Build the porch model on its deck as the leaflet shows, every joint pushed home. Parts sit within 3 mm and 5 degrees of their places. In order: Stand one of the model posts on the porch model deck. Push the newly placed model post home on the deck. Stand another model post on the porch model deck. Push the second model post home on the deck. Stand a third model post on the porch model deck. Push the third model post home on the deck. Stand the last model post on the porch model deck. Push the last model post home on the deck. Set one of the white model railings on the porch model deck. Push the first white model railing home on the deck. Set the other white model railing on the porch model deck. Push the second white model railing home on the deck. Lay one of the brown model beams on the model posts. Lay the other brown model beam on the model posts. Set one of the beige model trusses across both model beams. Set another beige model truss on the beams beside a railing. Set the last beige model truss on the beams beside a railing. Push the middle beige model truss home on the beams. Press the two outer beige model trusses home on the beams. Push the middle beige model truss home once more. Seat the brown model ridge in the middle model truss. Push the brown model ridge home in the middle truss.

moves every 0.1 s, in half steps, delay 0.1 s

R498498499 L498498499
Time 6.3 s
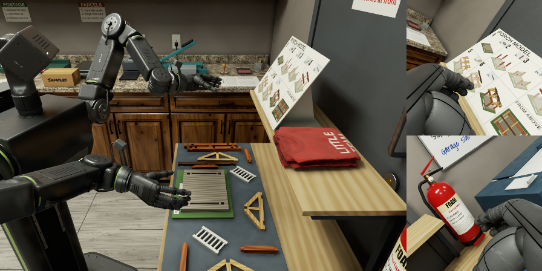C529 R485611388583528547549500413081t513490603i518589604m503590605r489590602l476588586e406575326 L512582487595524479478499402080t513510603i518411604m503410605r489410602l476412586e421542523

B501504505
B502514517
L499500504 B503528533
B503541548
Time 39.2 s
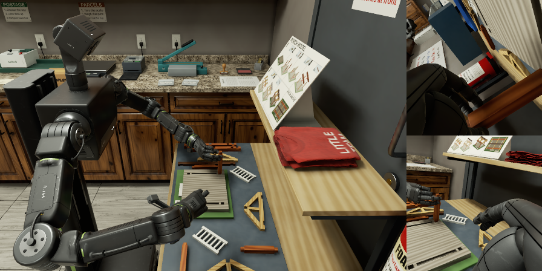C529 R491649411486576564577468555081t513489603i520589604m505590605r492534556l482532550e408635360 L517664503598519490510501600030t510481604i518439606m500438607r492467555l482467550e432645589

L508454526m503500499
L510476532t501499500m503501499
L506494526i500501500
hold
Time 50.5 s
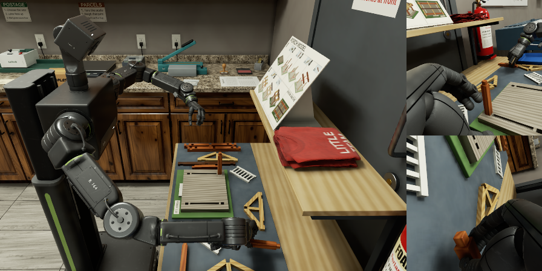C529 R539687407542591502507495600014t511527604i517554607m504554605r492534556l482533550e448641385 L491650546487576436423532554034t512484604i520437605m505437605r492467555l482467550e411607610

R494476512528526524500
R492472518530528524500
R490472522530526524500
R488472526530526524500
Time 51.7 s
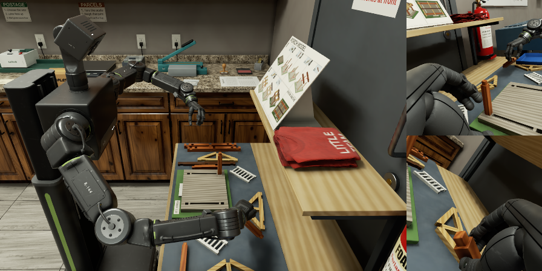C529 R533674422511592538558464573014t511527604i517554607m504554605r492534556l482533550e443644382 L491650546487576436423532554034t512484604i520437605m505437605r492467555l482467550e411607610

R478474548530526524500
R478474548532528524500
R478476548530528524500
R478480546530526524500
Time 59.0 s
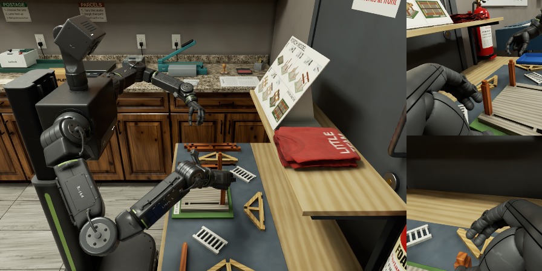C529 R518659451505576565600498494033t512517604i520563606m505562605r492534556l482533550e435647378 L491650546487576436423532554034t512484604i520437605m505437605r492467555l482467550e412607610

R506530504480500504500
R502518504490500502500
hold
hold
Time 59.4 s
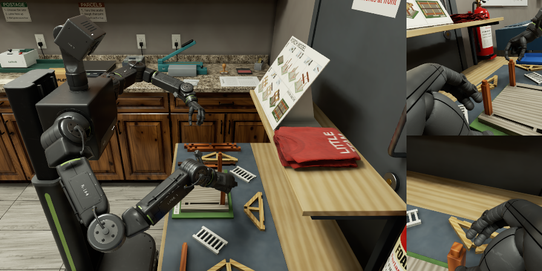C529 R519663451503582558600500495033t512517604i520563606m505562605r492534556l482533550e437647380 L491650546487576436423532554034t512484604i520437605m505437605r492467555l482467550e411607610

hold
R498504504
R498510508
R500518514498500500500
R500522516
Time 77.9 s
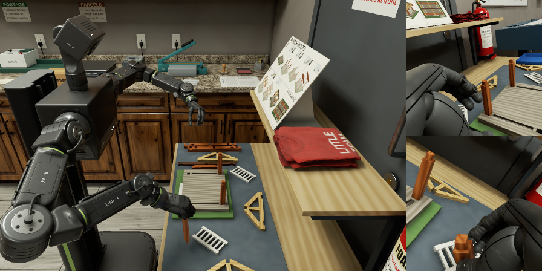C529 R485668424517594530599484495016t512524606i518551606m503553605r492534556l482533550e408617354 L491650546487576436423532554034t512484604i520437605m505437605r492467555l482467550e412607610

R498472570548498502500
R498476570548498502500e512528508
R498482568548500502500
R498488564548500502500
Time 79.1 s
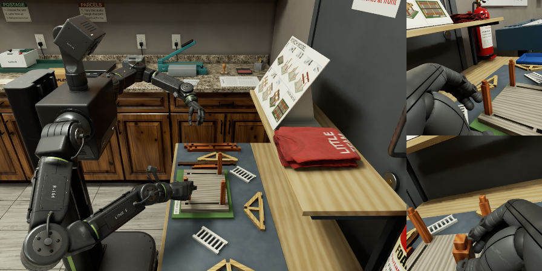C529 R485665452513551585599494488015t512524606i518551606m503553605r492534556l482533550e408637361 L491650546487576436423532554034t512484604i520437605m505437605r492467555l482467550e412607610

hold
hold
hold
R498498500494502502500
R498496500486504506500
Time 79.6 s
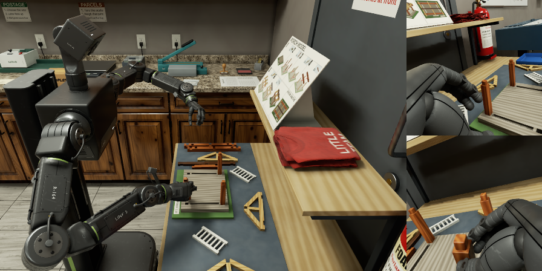C529 R485665453513550586599495488015t512524606i518551606m503553605r492534556l482533550e408639362 L491650546487576436423532554034t512484604i520437605m505437605r492467555l482467550e412607610

R498496500480506510500
R496498500476506512500
R498498502476506510500
R498498502480504508500
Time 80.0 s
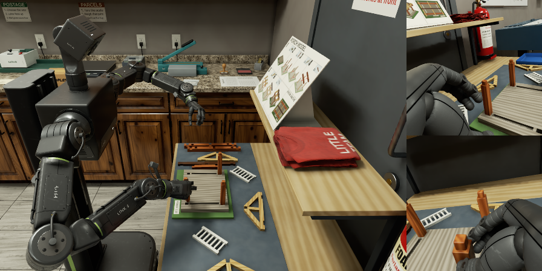C529 R485666453513561578599499485015t512524606i518551606m503553605r492534556l482533550e411638362 L491650546487576436423532554034t512484604i520437605m505437605r492467555l482467550e412607610

R498498502488502506500
R498500500494502504500
hold
hold
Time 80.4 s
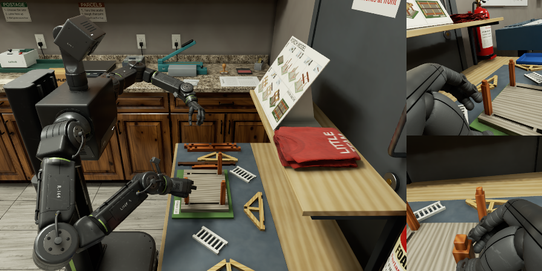C529 R485666453512566574599501483015t512524606i518551606m503553605r492534556l482533550e413639362 L491650546487576436423532554034t512484604i520437605m505437605r492467555l482467550e412607610

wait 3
R498500498498500500500
hold
R498504500
R498508500
R498510500
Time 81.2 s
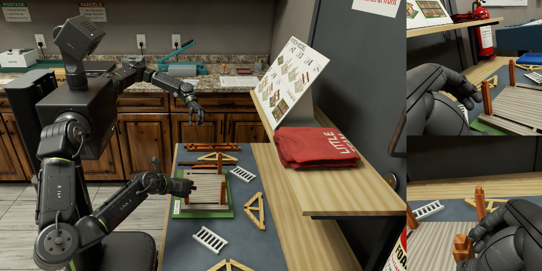C529 R485666453512567574599501483015t512524606i518551606m503553605r492534556l482533550e413639363 L491650546487576436423532554034t512484604i520437605m505437605r492467555l482467550e412607610

R498510498
hold
hold
R498502500
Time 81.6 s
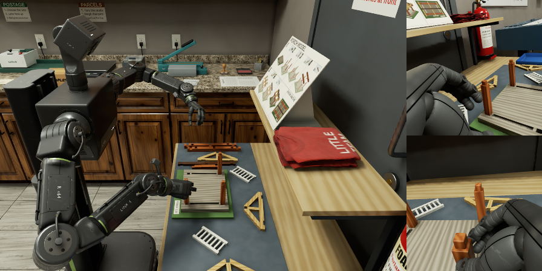C529 R485668453512567574599501483015t513524606i518551606m503553605r492534556l482533550e413639363 L490650546487576436423532554034t512484604i520437605m505437605r492467555l482467550e412607610

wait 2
Lt504499501i500497501
Lt524487499i500486500m501489502r500501504l501500501
Lt541469488i502463492m500468501r499493528l500501511
Lt541452473i502454483m499450492r495458545l494482534
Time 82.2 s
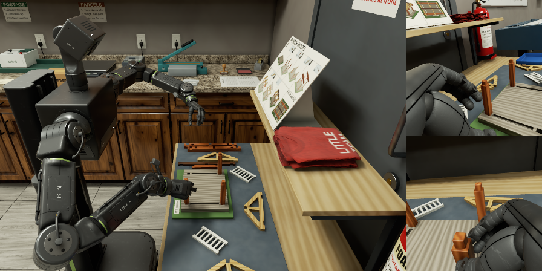C529 R485668453512567574599501483015t513524606i518551606m503553605r492534556l482533550e413640363 L491650546487576436423532554035t519482605i520432606m505435606r492467556l482467550e412607610

Lt518446463i501462480m498451482r494420528l485446532
Lt496455467i500477483m499470484r495419499l484433512
Lt488474480i500489490l488447489
Lt495492493i499499499m500498498r499482486l496481490
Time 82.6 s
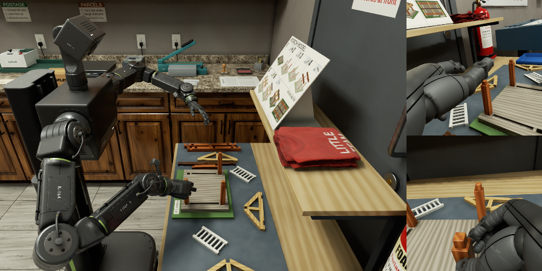C529 R485668453512567574599501483015t513524606i518551606m503553605r492534556l482533550e413640363 L491650546487576436423532554026t556419566i522382585m504378592r486388591l468412584e412607610

Lt497505505i495519515m499518511r500503502l499494495
Lt494518511i492546525m499557512r502540517l502516509
Lt484529511i493567519m501580485r505576501l509547509
Lt474537502i498561506m502565462r506576469l514564485
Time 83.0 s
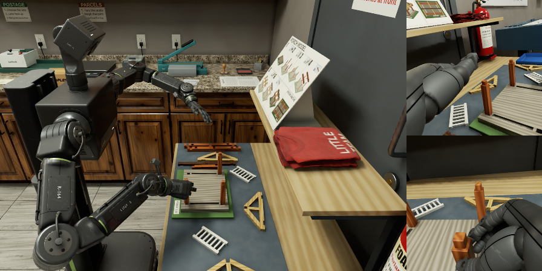C529 R485668453512567574599501483015t513524606i518551606m503553605r492534556l482533550e413640363 L491650546487576436423532554001t547425572i515409603m503415606r487404598l467409582e412607610

Lt476531495i500537498m503531461r504546459l512548466
Ll508520467
Lt492508496i500506498m500501493l503503484
Lt497503499i500502499r500501495l501500495
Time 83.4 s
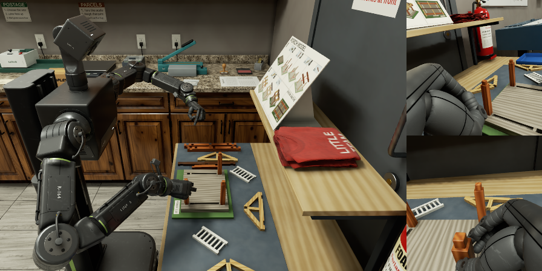C529 R485668453512567574599501483015t513524606i518551606m503553605r492534556l482533550e413640363 L490650546487576436423532554000t522458570i514457605m505463565r492466562l480467556e412607610

Rt500502499i500498499 L498498486500502498500t497503499i500502499r500500496
Rt499500500i500499500 L496498466502506496500i500500501
Rt500499500i500501500m500501500 L494498434506512490500r500499498
Rt500498500i500502500m500502500 L492498400510522484500e550502488
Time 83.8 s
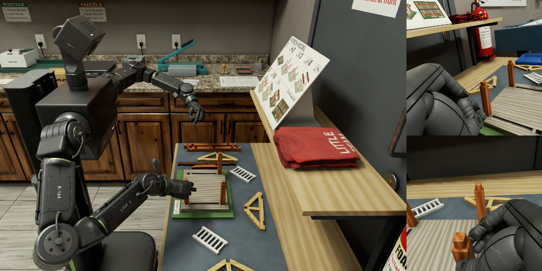C529 R485668453512567573599501483016t513523606i518551606m503553605r492534556l482533550e413640363 L490650544487576437424533555000t518462568i515460604m505463563r492467556l481467551e412607610

R496492492t500498500i499503500m500503500 L493498374512528480500e570502480
R494482482500498498500t500497500i499503500m500504500 L491498362512530478500i500501500e584500472
R494474470498494496500t500493499i500508500m500509500 L489500358512530478500
R494470462498484492500t500493499i501509499m501509500 L489500358512528478500i500501500
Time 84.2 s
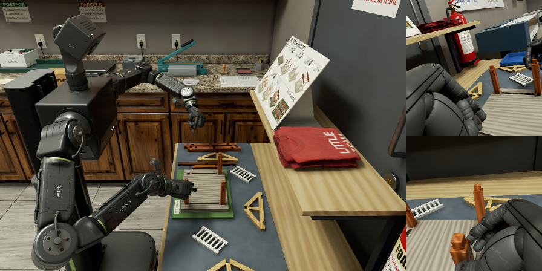C529 R485666451512567573599500484023t513520606i517554606m503557605r492534556l482533550e412636361 L489651522486582445438536569000t517463568i514460605m505463563r492466555l481467551e426608605

R498466456496474488500t500496499i502507499m502506500 L489500358512528480500i500499500
R504466450496466484500m502501500 L489500358510526480500i500499500e608482435
R508468446494466484500 L489502366510524482500i500499500
R510470444496468484500i501500500 L489502382508522482500
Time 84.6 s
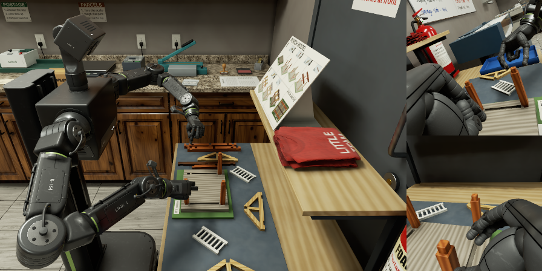C529 R484662445506568573600495497035t513515605i519562605m505564605r492534556l482533550e411625356 L488651501487587452453537580000t517463568i515461604m505463563r492466555l481467551e440607598

R510470444496472484500 L490504398508520484500i500499501
R512470444496474484500 L490504406508518486500
R514470442496472484500 L492506408508518486500
R514468440496470484500t500501500 L492506408508520484500i500499500e564472412
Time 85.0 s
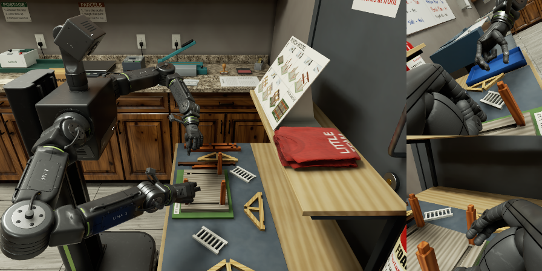C529 R487657434499570571597485516035t513515605i520562605m505563605r492534556l482533550e408611353 L487652480490591459469536588000t517463568i515461604m505463563r492466555l481467551e457601582

R514466434496466482500 L492508402508522484500
R514464428496462480500 L490512398508522484500
R514466426496458478500 L490514408506516486500i500501500
R514472430496456478500 L492516432504510490500
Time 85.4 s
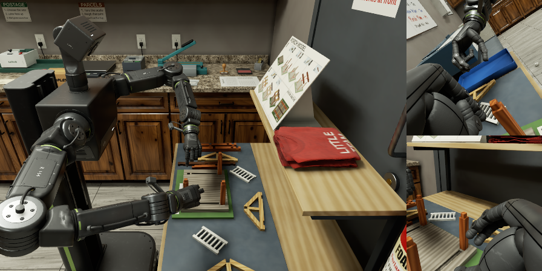C529 R490652422492573568590476536034t513516605i520562605m505563605r492534556l482533550e407609353 L486654463493593465483534593000t517463568i515460604m505463563r492466555l481467551e467598566

R510482444496462480500 L496512462i500501500
R506494460496472486500 Li500499500
R502500478496482492500 L498502498
hold
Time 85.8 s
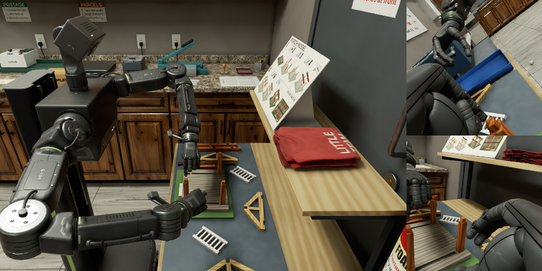C529 R491649412486575564578468554034t513516605i520562605m505563605r492534556l482533550e410613354 L485656456495594466487533594000t517463568i515461604m505463563r492466555l481467551e469597561

Li499499500
hold
R498500502
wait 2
Li500499501
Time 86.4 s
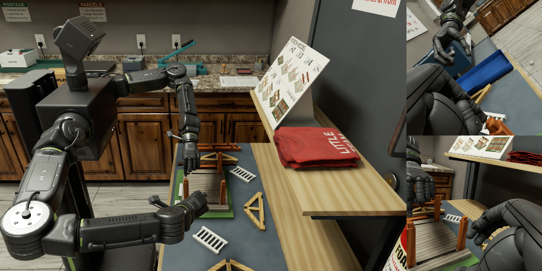C529 R492650411485576563576468556034t513516605i520562605m505563605r492534556l482533550e410613354 L485656456495594466487533593000t517464568i515462604m505463563r492466555l481467551e469597561

R498498504 L496498504
hold
Li500498501
R498498504
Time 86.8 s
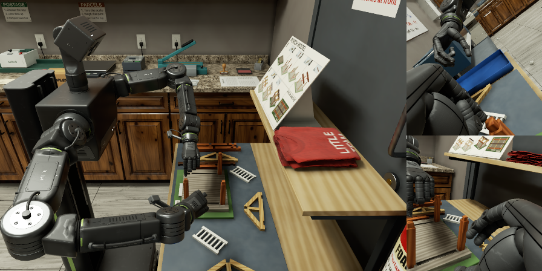C529 R492650412485576563576468556034t513516605i520562605m505563605r492534556l482533550e410613354 L485656456495594466487533593000t517463568i515460605m505463563r492466555l481467551e469597561

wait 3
L498506502
L496512504
L496514504
L496512504
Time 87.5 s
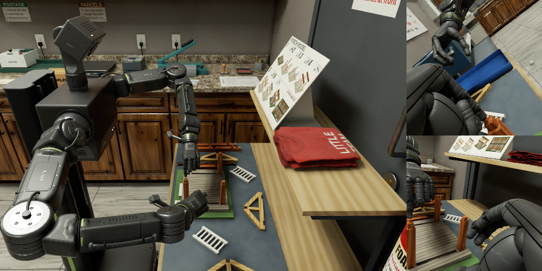C529 R492650412485576563576468556034t513516605i520562605m505563605r492534556l482533550e410613354 L485658457495594466487533593000t517463568i515460605m505463563r492466555l481467551e469598561

L498510502
L498508502
L498506502
L498508502
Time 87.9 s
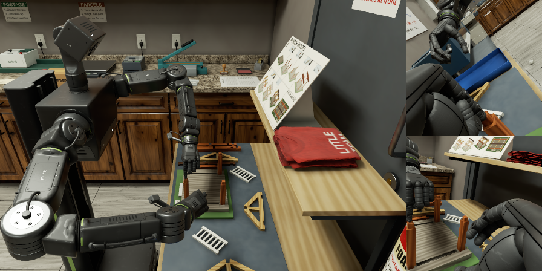C529 R492650412485576563576468556034t513516605i520562605m505563605r492534556l482533550e410613354 L485659457495594466487533593000t517463568i515460605m505463563r492466555l481467551e469599561

L498508502
L498510500i499500500
L498510500
L498510502i499501500
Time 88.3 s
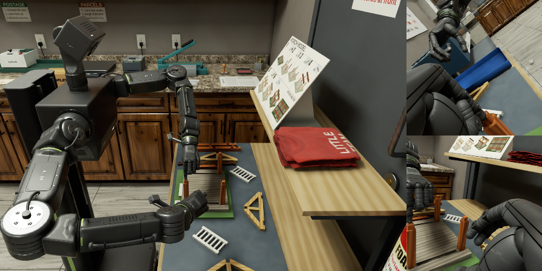C529 R492650412485576563576468556034t513516605i520562605m505563605r492534556l482533550e410614354 L485660457495594466487533593000t517463568i515459605m505463563r492466555l481467551e469600561

L498510502
L498512502
L498512502i500502499
L496512502
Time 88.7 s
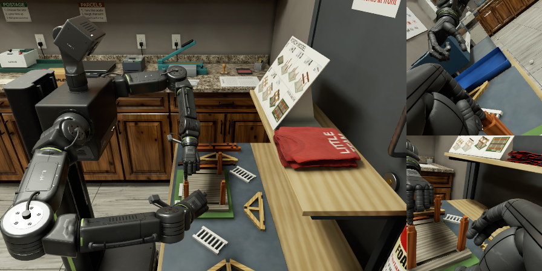C529 R492650412485576563576468556034t513516605i520562605m505563605r492534556l482533550e410614354 L485661457495594466487534593000t517463568i514459605m505463563r492466555l481467551e470601561

L496512502i500503499
L496514502i499500500
L498516502
L498518502502500502500i500502499
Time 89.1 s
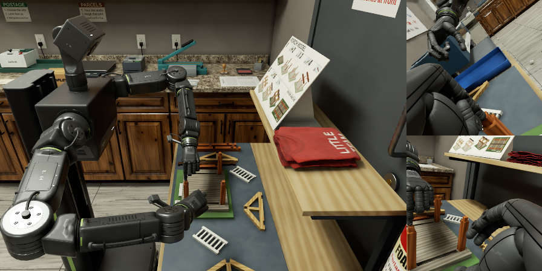C529 R491649412485576563576468556034t513516605i520562605m505563605r492534556l482533550e411614354 L485661457496594465487534593000t517463568i514459605m505463563r492466555l481467551e470601561

L498516502i500503499e502504494
L498512502e502498494
L498500502
L498486502
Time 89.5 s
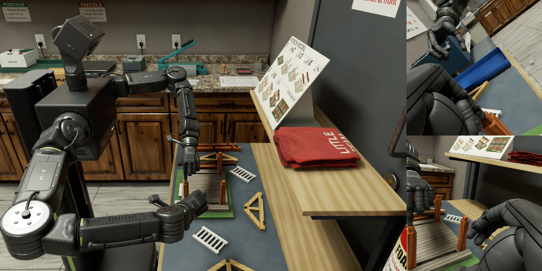C529 R491650412485576563576468556034t513516605i520562605m505563605r492534556l482533550e411614354 L485661457495594465487534593000t517463568i514460605m505463563r492466555l481467551e470600560

L498474502
L496466502i500501500
L496472502i500499500
hold
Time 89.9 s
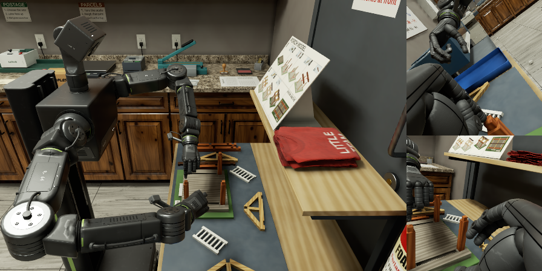C529 R492650412485576563576468556034t513516605i520562605m505563605r492534556l482533550e410614354 L485658457495594466487533594000t517463568i515462604m505463563r492466555l481467551e469597561

hold
hold
Li500499500
hold
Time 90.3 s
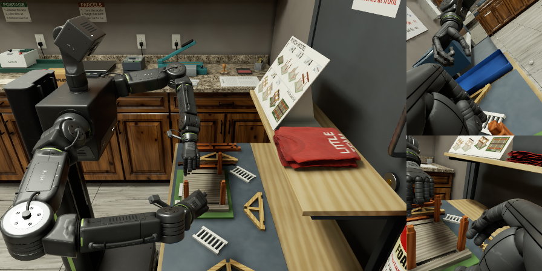C529 R492650412485576563576468556034t513516605i520562605m505563605r492534556l482533550e410614354 L485656457495594466487533594000t517464568i515463604m505463563r492466555l481467551e469597561

R498494502e502498502 L496496502e500498500
R498482502e502486502 L496484502i500499500e500486500
R498464502e502468502 L498466502e500470500
R498448502e502452500 L498448502e500454500
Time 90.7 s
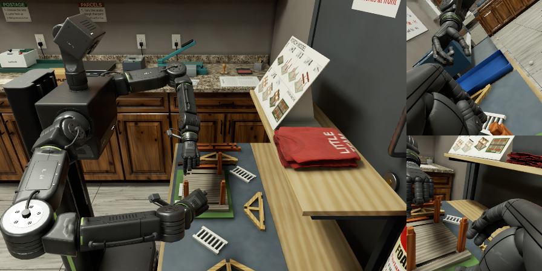C529 R492648412485576563576468556034t513516605i520562605m505563605r492534556l482533550e410613354 L485655457495594466487533594000t517464568i515463603m505463563r492466555l481467551e469596561

R498434502e500446500 L498434502i500499500e498446502
R498436502e500448500 L496436502e500446502
R498438502e500448500 L496438502e500446500
R496446502e502450500 L498444502e500450500
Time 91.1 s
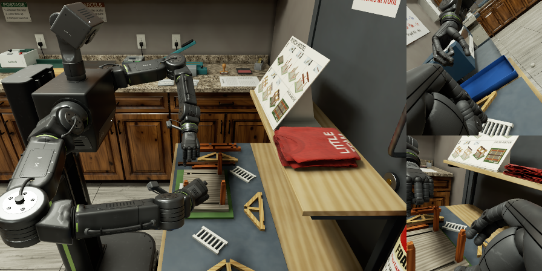C529 R492636412485576563576468556034t513516605i520562605m505563605r492534556l482533550e410601354 L485643457495594466487533594000t517464568i515463603m505463563r492466555l481467551e469584561

R498452502e502456500 L498452502e500456500
R498468502e502466502 L498468502e502468498
Re504480502 Le502482500
hold
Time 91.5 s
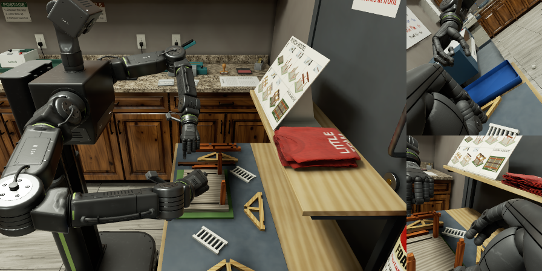C529 R492630412485576563576468556034t513516605i520562605m505563605r492534556l482533550e410594354 L485637457495594466487533594000t517464568i515463603m505463563r492466555l481467551e469577561

hold
hold
hold
Li499495502
Lt500499505i498488503m500500503
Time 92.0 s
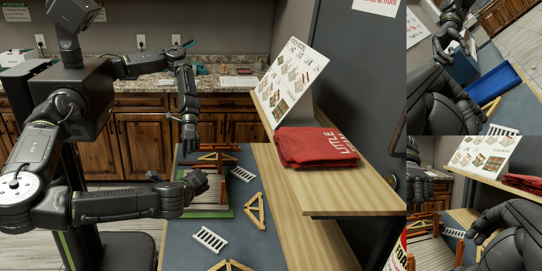C529 R492630412485576563576468556034t513516605i520562605m505563605r492534556l482533550e411594354 L485637457495594466487533594000t517464568i515463604m505463563r492466555l481467551e469577561

Lt499505523i499478505m499497518
Lt497525535i502461502m499479535
Lt496544529i503459498m500459537
Lt497540515i505471497m501451524l501500499
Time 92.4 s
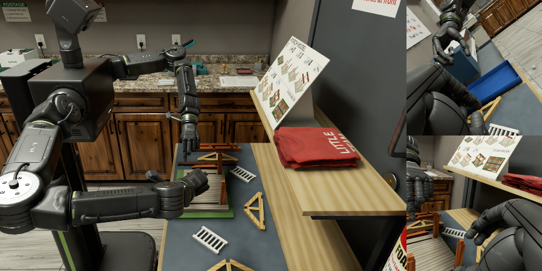C529 R492630412485576563576468556034t513516605i520562605m505563605r492534556l482533550e411594354 L485637457495594466487533594034t514484602i516428608m504446597r492466555l481467551e469577561

Lt498526502i504483496m501469508
Lt499511498m501482500
hold
Lm500496500
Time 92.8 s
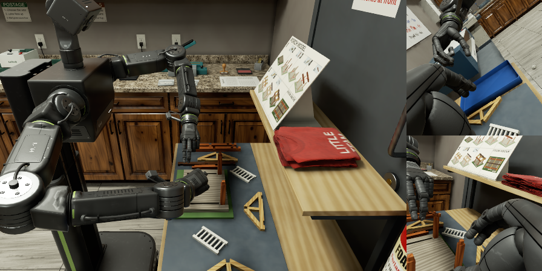C529 R492630412485576563576468556034t513516605i520562605m505563605r492534556l482533550e411594354 L485637457495594466487533594080t513510603i519414605m505411605r492466555l482467550e469577561

hold
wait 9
R496522502 L500482512504502500500t500495501i501500500m500502500
R496548500 L506468526508502500500t500488501i501506500m500507500
R496578500 L518466554512504500500t500484501i500510500m500512500
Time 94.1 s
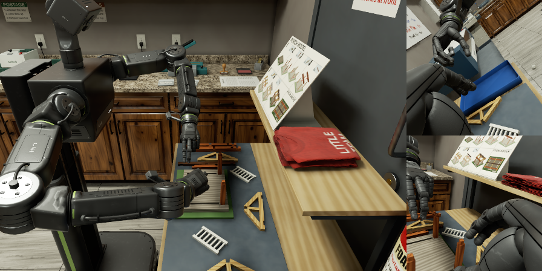C529 R492631412485576563576468556034t513516605i520562605m505563605r492534556l482533550e411594354 L485637457495594467487532594080t512509603i519414605m505411605r492466555l482467550e469577561

R496594500500500498500 L530476580514504502500t500486500m500512500e478512552
R496586502 L540498602514506502500t500487500i500509499m500512500e472524562
R496562502 L541516612514504502500t500486500i500510500m500512500
R496534502 L541536612514504502500t500486500i500511500m500512500
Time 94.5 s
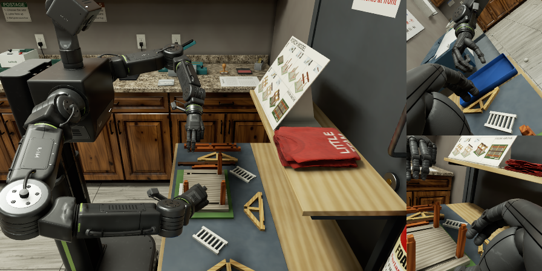C529 R492647411486576564576467556034t513516605i520562605m505563605r492534556l482533550e412602356 L491633471493597475489524596051t512490604i520427605m505426605r492466555l482467550e464579572

L539550610512504502500i500512500m500512500
L540562606512504502500t500497500i500511500m500511500
L540570604512504500500t500498500i500506500m500505500e478540530
L538576598512504500500t500501500i500502500m500502500e484536518
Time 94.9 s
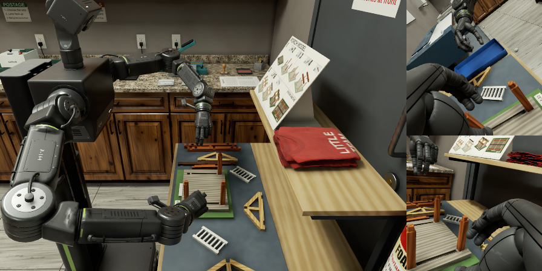C529 R491650411486576563576467556034t513516605i520562605m505563605r492534556l482533550e412603356 L498642490492598482491517598026t512480604i520441606m505441605r492466555l482467550e459587580

L536582594510502500500t501492498i500504499m500504499r500500499e488538512
L534588588510502500500t500499500i500502500m500502500r500501500e492544504
L530596584510502500500t501493499i500505499m500504499r500500499e498546496
L528600576510502500500t501483495i499510498m500509497r500500498l500500498
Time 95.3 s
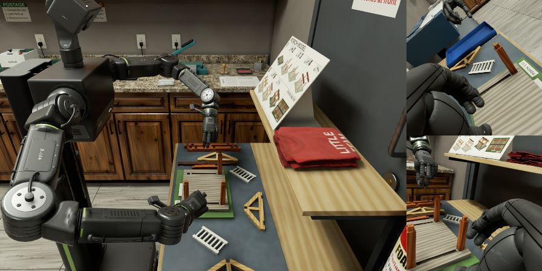C529 R491650411486576563576467556034t513516605i520562605m505563605r492534556l482533550e412603356 L505656506491599488493512599019t513476604i520444605m505444605r492466555l482467550e457594582

L524604566510502500500t500502501i500499500m500499500r500500501l500500501
L520606556510502500500m500497501r500500501l500500501
L516604546508502500500
L512598534506502500500
